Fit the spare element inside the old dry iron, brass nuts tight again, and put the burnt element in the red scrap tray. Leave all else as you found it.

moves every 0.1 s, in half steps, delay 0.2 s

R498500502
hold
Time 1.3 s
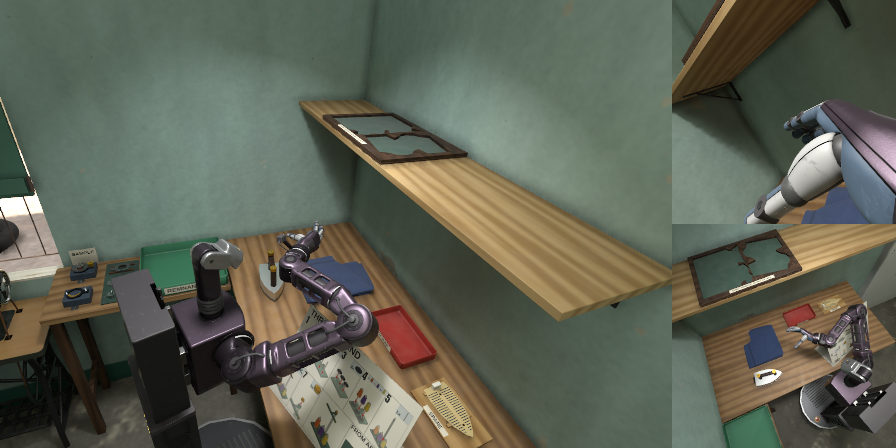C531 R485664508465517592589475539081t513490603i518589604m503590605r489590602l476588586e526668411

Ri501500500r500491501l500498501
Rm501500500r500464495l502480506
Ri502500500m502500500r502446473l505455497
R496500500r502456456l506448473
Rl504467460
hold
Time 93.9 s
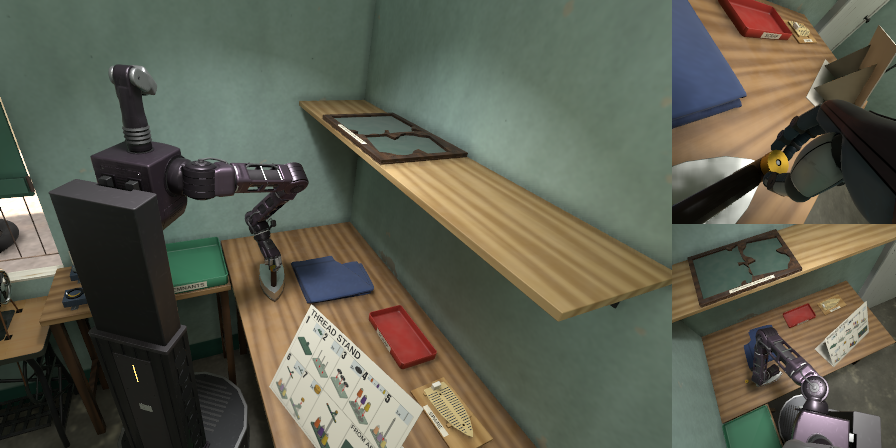C531 R456727538500600500567500426020t512523604i520554606m506555605r491536547l482535543e473631536

R498498498500580500500t501495500i500505500m500505500
R498500500500600500500t501495500i500507500m500505500r500500503l500500501
R498500500500610500500t501497500i500504500r500499503l500498505
R498500498500612500500r500498506l500499503
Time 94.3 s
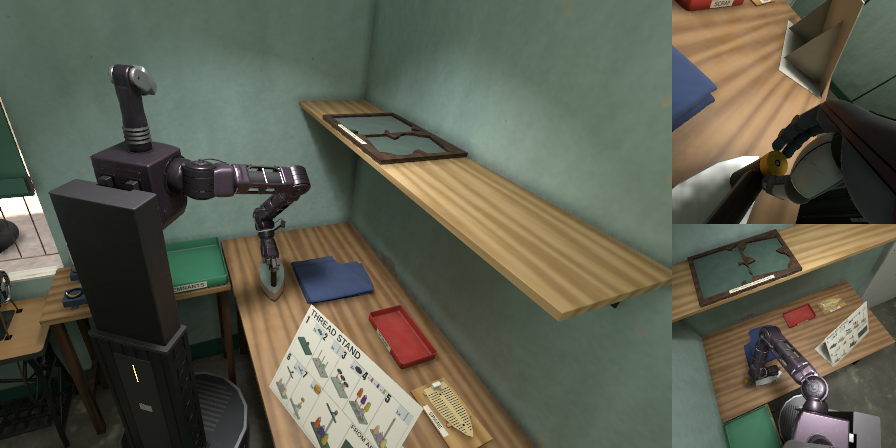C531 R456727538500600500523500403029t512518605i520560606m506560605r491536548l482535543e476632531

R498498498500612500500e528504446
R498498498500612500500r500500503l501499502
R498498500500612500500r500500502l501499503
R498500498500612500500
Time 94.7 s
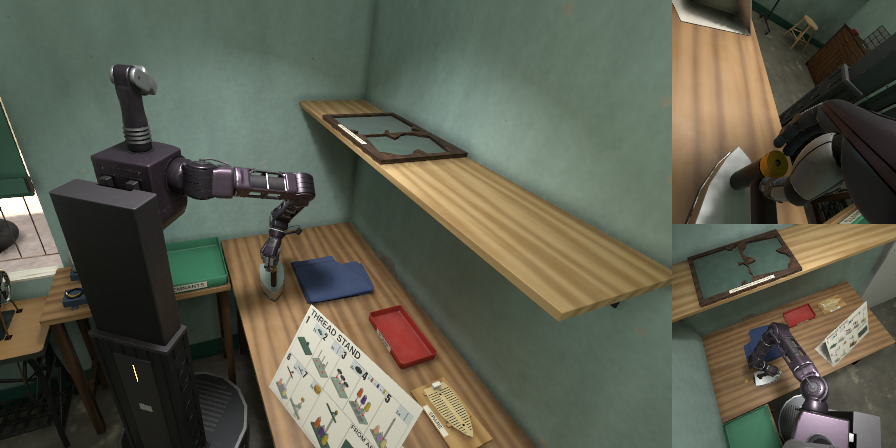C531 R456727538500600500448500415032t512517604i520561606m506561605r491534553l481533547e482634520

R498500498502610500500r500500501e526490428
R498500498502612500500r500500501l500500501
R498498498502612500500
R498498498500612500500
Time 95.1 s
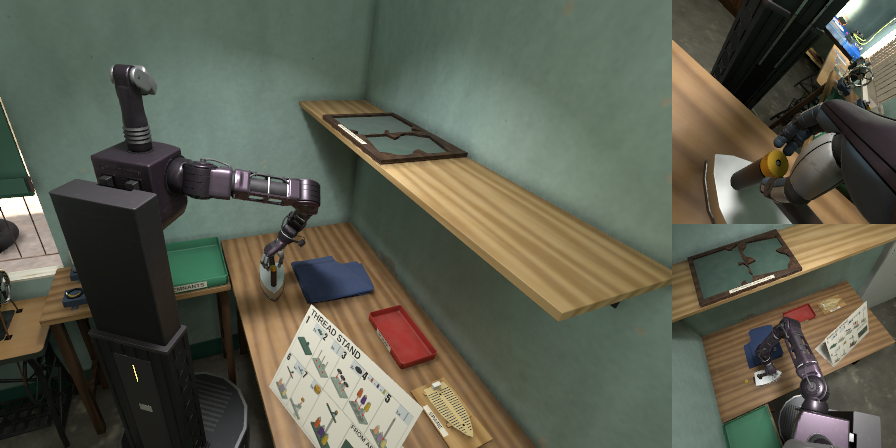C531 R456727538500600500403500475032t512517604i520561606m506561605r491534555l482533549e487632507

R496498498502612500500
R496498498502612500500
R496498498502612500500
R494498499502612502500
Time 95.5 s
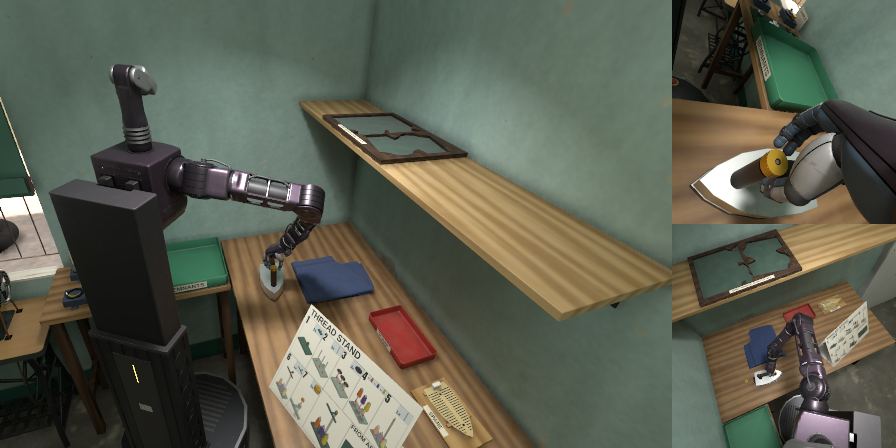C531 R456727538500600500413501550032t512517604i520561606m506561605r491534555l482533550e489630492

R494498501502612502500e499502474
R494498501500610500500
R498498500498612498500
R498498500500612498500
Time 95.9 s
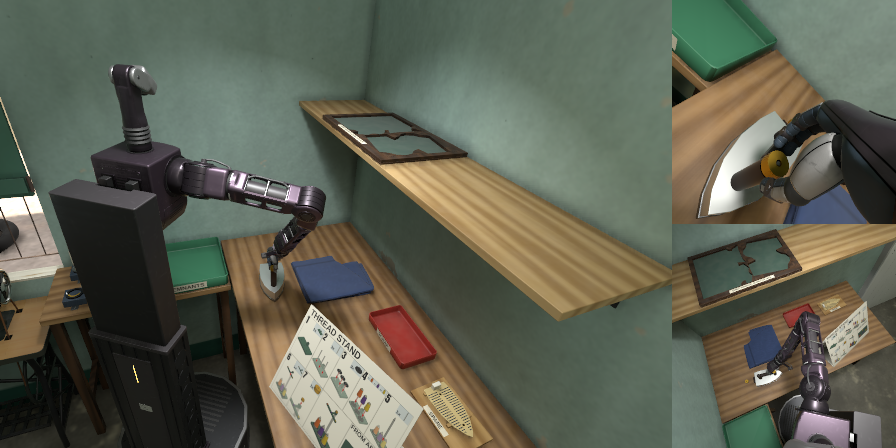C531 R456727538499600500472500596032t512517604i520561606m506561605r491534555l482533550e489629487

R498500502502598498500
R498500502502580498500
R498500502500548498500
hold
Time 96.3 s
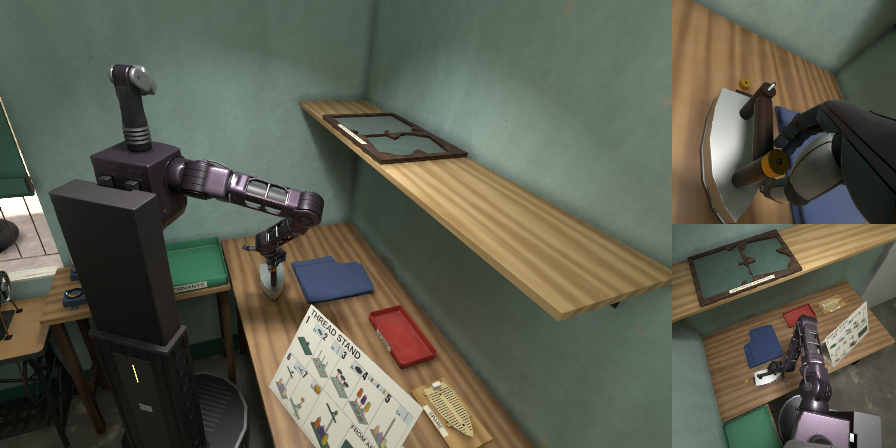C531 R456727538499600500539500592032t512517604i520561606m506561605r491534555l482533550e488636491

hold
R498498500500500500500
hold
hold
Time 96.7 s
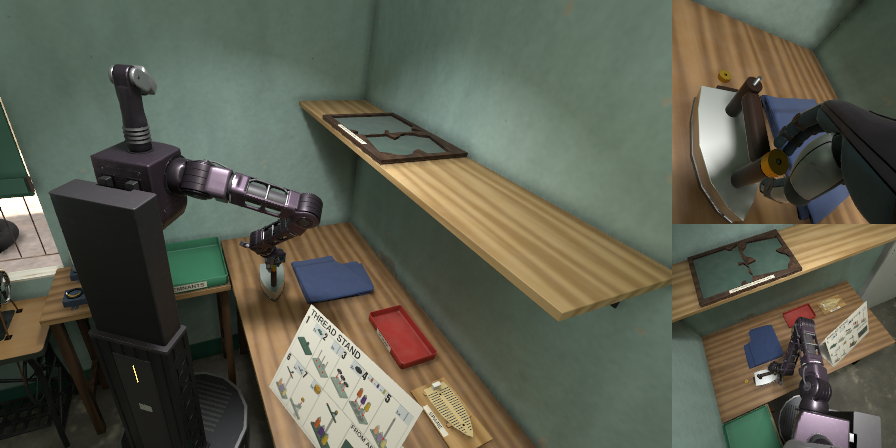C531 R456727538500600500546500589032t512517604i520561606m506561605r491534555l482533550e488637492

R498500502t500505500i500494500m500495500
hold
Rt500505500i500494500m500495500
Rt500504500i500494500m500495500
Rt500504500i500498500m500495500
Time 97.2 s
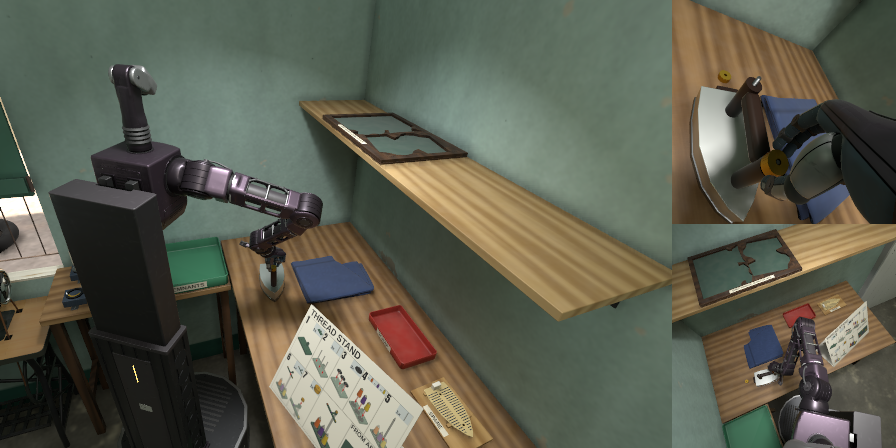C531 R456727538500600500547500589025t513520604i520557606m506558605r491534555l482533550e488637492

Rt500501499i500498499m500499499
Rt501506498i499496498m500497498r500500499
Rt501511497i499493498m499495498r500500497l501500498
R498500500500486500500t501509498i499494498m499495498
R498498500500462500500
R498498500500434500500r500500498l501501498
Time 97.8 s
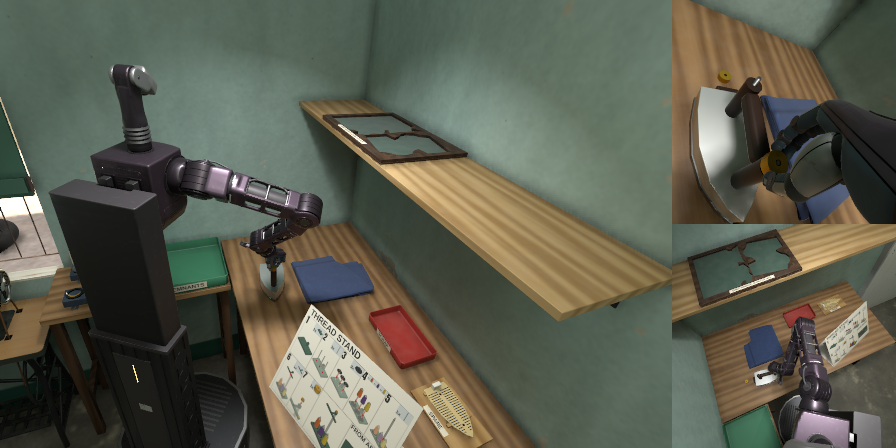C531 R456727538500600500546500589019t513523604i520554605m505555605r491534554l482533549e488636492

R498498500502408500500t500509498r500500498e509462471
R498498500502392500500r500500498l500500498
R498498500500388500500t500511497i499494499r500500498l500500498
R498498500498386500500t500512497m500495499r500500498
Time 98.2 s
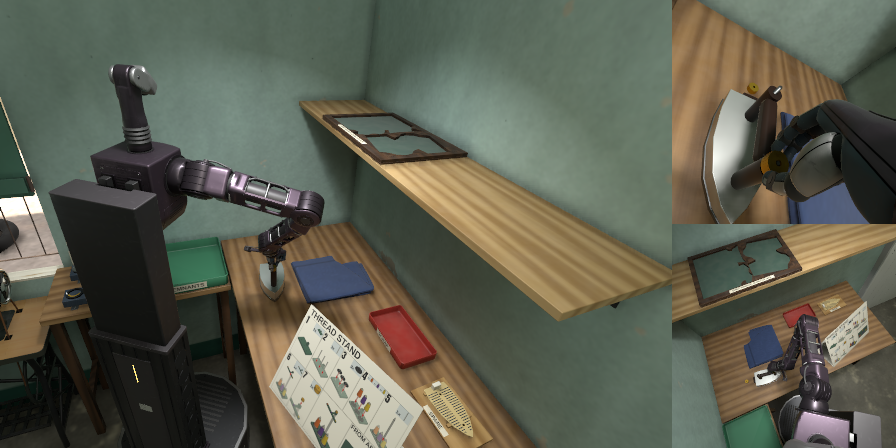C531 R456727538500600500498500600018t513523604i520554605m505554605r491534551l483533546e489630487

R498498502500386500500i499493498m500495498r500501498l500501498
R498498502500386502500r500501498e498506538
R498500500498388500500
R498500500498386500500
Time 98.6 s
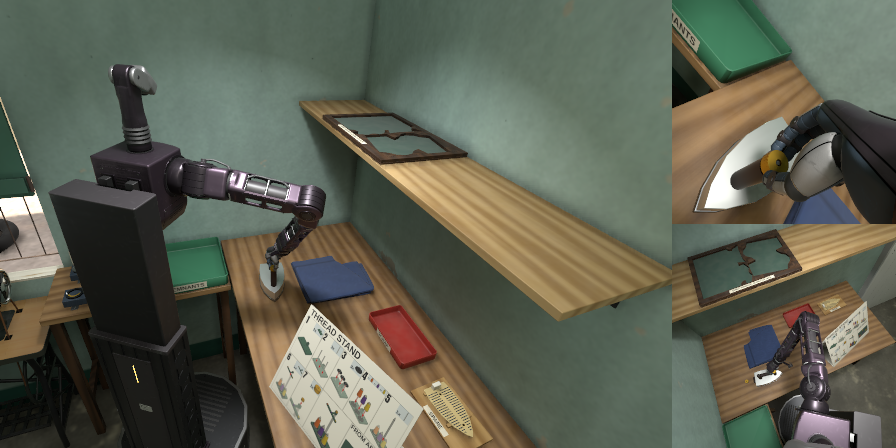C531 R456727538500600501428500569018t513524604i520554605m505554605r492534549l482534544e490628491

R496498502498388500500
R496500500500386500500r500501499l500501499
R496500500500386500500
R496500500500386500500
